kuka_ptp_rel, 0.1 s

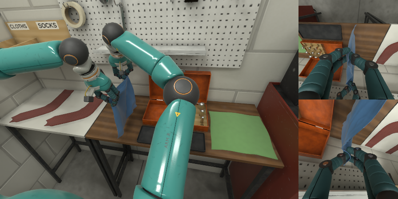R joints 146 47 -75 70 -87 88 125, 650 -33 263, 46 14 -88, -36 93 -4, 0, tips 0 -3 146, 12 4 147, -12 3 146. L joints 160 48 -86 95 114 -85 -14, 475 -34 242, 30 -12 -94, 11 99 -9, 0, tips 0 4 146, 12 -3 147, -12 -4 148. Torso joints 318. Base. Camera 45 -280 596, 78 18 -61, 17 -98 -7

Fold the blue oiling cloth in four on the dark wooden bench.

R: PTP_REL {A1 -0.28, A2 0.62, A3 0.13, A4 0.84, A5 -0.21, A6 -0.92, A7 4.19}
R: GRIP(0.2)
L: PTP_REL {A1 0.11, A2 -0.82, A3 0.85, A4 -2.30, A5 1.29, A6 -2.30, A7 -0.32}
L: GRIP(0.1)
SET_torso({t1 -1.8})
